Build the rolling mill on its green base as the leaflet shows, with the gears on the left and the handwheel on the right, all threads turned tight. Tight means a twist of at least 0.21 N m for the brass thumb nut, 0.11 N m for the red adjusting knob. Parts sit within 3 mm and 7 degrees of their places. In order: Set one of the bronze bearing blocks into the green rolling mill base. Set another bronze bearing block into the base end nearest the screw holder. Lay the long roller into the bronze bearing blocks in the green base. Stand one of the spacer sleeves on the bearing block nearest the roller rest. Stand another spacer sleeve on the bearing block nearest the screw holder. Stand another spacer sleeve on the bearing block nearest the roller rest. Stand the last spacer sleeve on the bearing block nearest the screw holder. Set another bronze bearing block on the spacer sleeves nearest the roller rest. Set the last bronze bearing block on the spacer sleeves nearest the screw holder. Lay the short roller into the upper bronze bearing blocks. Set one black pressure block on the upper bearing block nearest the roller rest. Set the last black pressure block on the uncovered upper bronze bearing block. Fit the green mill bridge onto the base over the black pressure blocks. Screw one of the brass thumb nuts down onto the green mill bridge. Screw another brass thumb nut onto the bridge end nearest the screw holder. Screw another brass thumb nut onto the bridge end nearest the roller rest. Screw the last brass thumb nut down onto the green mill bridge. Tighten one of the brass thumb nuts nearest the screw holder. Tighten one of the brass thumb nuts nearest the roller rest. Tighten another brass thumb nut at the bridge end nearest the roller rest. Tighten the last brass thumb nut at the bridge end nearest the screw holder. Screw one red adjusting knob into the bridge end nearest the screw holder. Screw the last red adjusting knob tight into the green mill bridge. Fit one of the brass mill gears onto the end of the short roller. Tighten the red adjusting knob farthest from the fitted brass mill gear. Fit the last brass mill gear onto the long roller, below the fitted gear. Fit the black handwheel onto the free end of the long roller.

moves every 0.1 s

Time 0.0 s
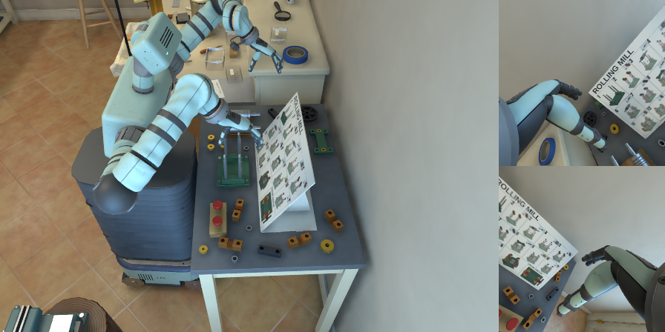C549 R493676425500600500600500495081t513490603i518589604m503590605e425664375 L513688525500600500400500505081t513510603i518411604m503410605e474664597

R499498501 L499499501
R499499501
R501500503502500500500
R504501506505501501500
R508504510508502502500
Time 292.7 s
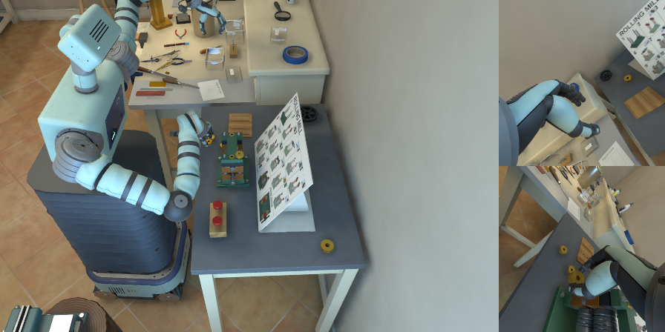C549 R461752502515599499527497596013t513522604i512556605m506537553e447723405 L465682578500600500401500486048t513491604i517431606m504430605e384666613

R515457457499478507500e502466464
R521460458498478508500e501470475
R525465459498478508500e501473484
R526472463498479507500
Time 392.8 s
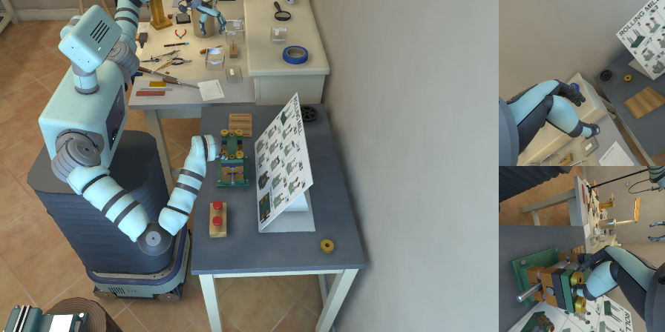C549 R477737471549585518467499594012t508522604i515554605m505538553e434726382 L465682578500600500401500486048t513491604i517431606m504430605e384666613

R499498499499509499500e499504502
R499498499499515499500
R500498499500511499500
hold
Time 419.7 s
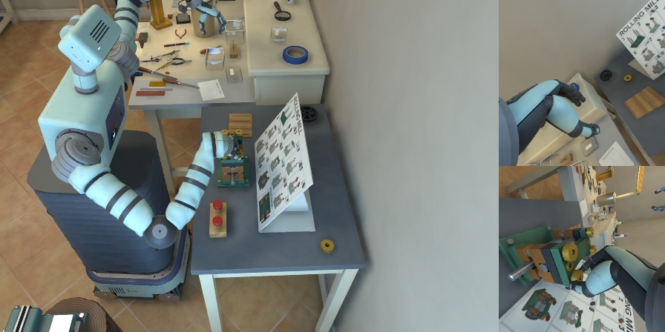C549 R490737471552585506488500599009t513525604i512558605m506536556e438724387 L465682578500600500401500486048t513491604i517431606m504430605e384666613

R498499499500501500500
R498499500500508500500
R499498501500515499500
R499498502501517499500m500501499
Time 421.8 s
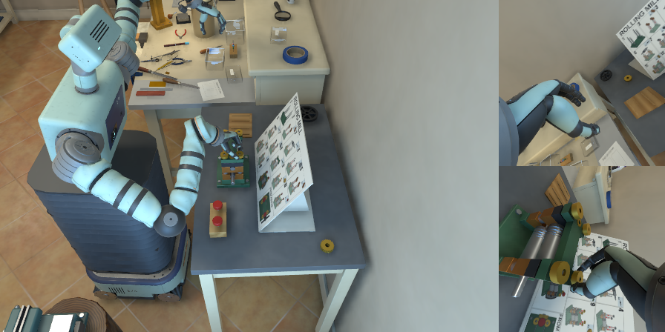C549 R490737472546585474550499587011t509523605i514556605m505538552e443725397 L465682578500600500401500486048t513491604i517431606m504430605e384666613

hold
hold
R499498498500501500500t513539478i505467483
hold
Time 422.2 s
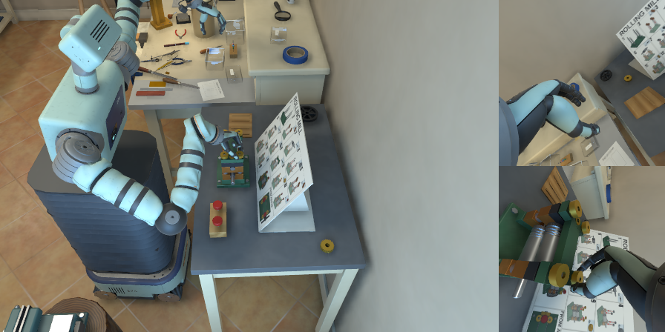C549 R490737472545585471555499584011t509523605i514556605m505538552e443725398 L465682578500600500401500486048t513491604i517431606m504430605e384666613

hold
R499498499499509500500
R499498499499515500500
R499498499500511500500t514539478
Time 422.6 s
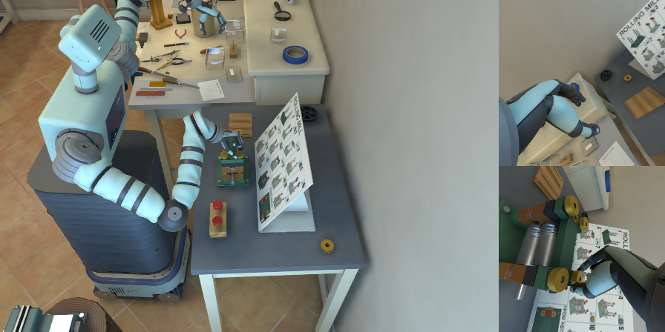C549 R490737472541585466565500576011t509523604i514556605m505538552e444725401 L465682578500600500401500486048t513491604i517431606m504430605e384666613

R499498499500505500500
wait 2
Rt512531487i503473489
Rt504512497i500490497
Rt500499500i500501500
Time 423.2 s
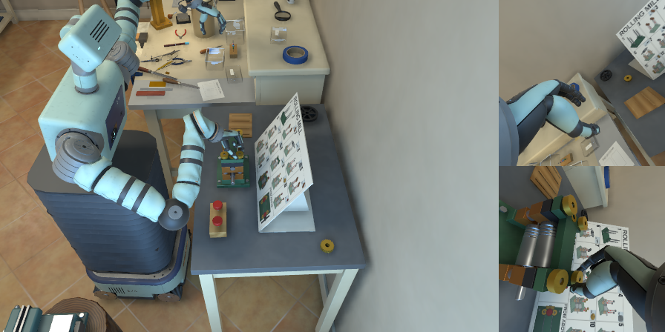C549 R490737472540585465566499575013t509522605i514557605m505538552e444725402 L465682578500600500401500486048t513491604i517431606m504430605e384666613

Rt500499500i500501500
Rt500499500i500501500
Rt500498500i500501500
Rt501494499i500505500m500499502
Rt502492499i499508500m500499505
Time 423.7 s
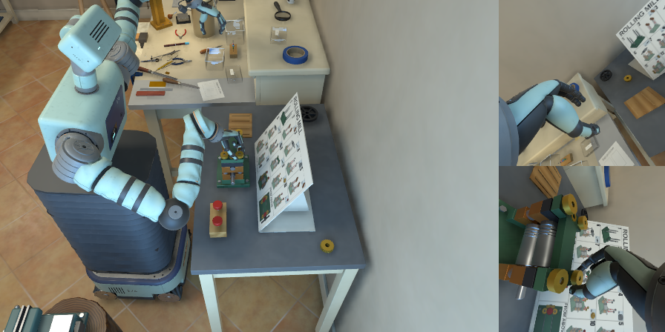C549 R490737472540585465567500575018t509519605i514561605m506538553e444725402 L465682578500600500401500486048t513491604i517431606m504430605e384666613

Rt503495500
Ri499502500m500500505
Rt502500500i499498500m500500505
Rt501501500i499497500
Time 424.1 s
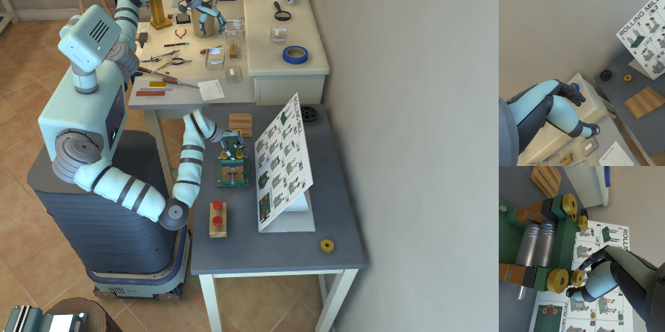C549 R490737472540585465567500575025t512514604i513566605m505537558e444725402 L465682578500600500401500486048t513491604i517431606m504430605e384666613

Ri500498500m500500503
hold
hold
R498483501500498500500
R498469506500493500500
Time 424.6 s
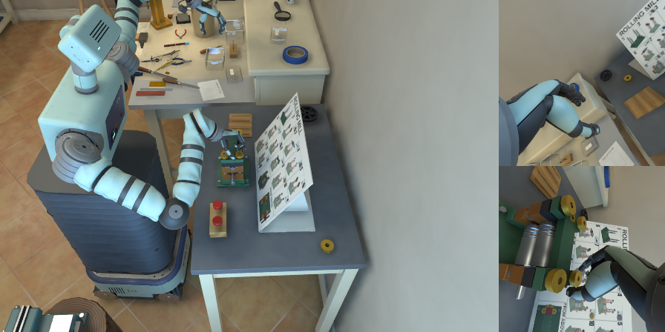C549 R490734472540585465566500575023t512515604i513564605m505537562e445724402 L465682578500600500401500486048t513491604i517431606m504430605e384666613

R497474522500480500500
R496485538501467500500
R497493542501464500500
R497498540501466499500e502506517
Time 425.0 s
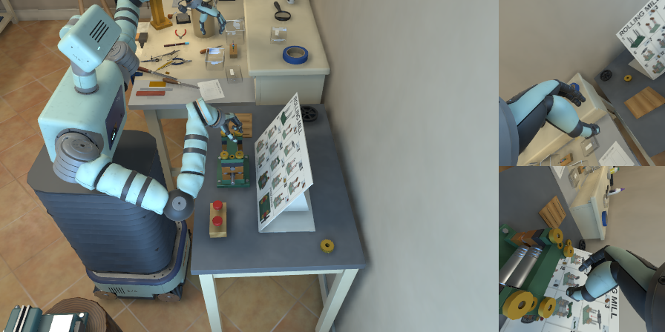C549 R489727487550585484530500596023t512515604i513564605m505537562e448720407 L465682578500600500401500486048t513491604i517431606m504430605e384666613

R497502532501473499500
R497506523500480500500
R498506512500489500500
R498505504501496500500
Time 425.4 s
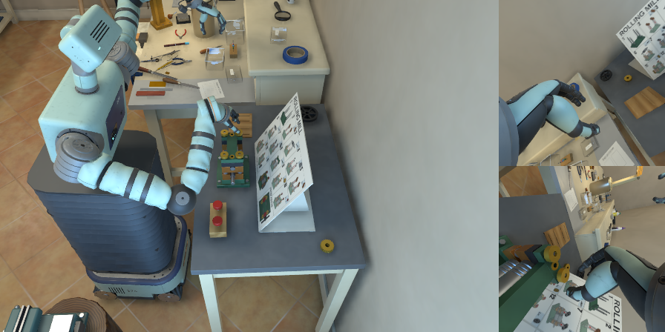C549 R489729498553585500499500600023t512515604i513564605m505537562e449722412 L465682578500600500401500486048t513491604i517431606m504430605e384666613

hold
R499500499500499500500
hold
hold
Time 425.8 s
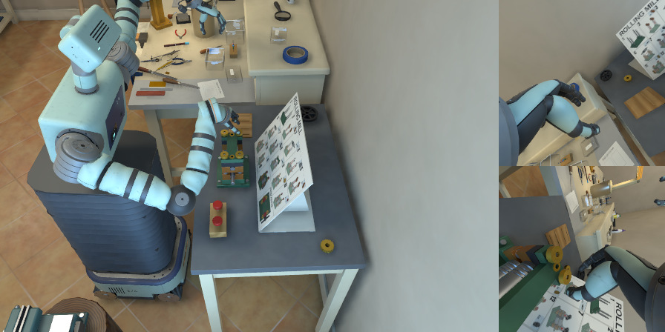C549 R489730499553585501497500600023t512515604i513564605m505537562e448722412 L465682578500600500401500486048t513491604i517431606m504430605e384666613

R499507499
R499515499
R499514499
R499508498
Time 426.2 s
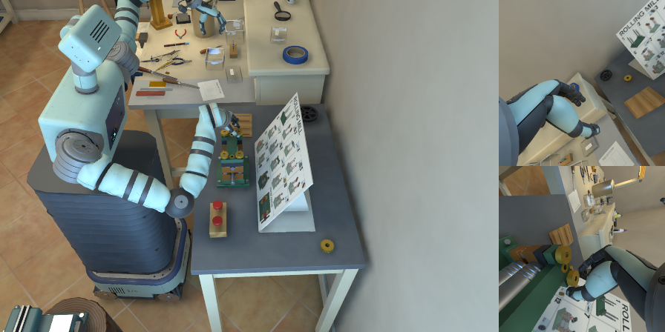C549 R489735499553585501497500600023t512515604i513564605m505537562e447726412 L465682578500600500401500486048t513491604i517431606m504430605e384666613

R499503499
hold
hold
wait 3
R499498498
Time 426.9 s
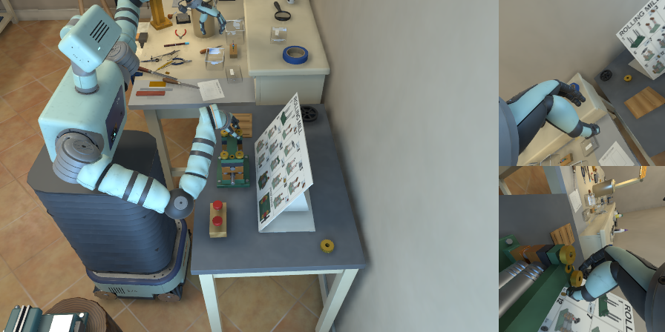C549 R489737499553585501498500600023t512515604i513564605m505537562e446726412 L465682578500600500401500486048t513491604i517431606m504430605e384666613

hold
hold
hold
R499498498500487500500
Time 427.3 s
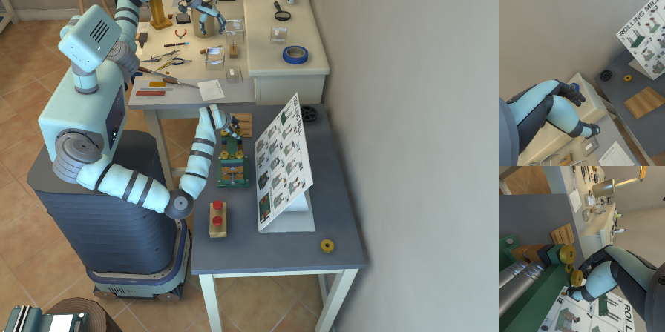C549 R489737498553585501498500600023t512515604i513564605m505537562e446726411 L465682578500600500401500486048t513491604i517431606m504430605e384666613

R499498497500473500500
R500498496501469500500e500497497
R500498496501469500500e502497503
R500499497500468499500e505494508
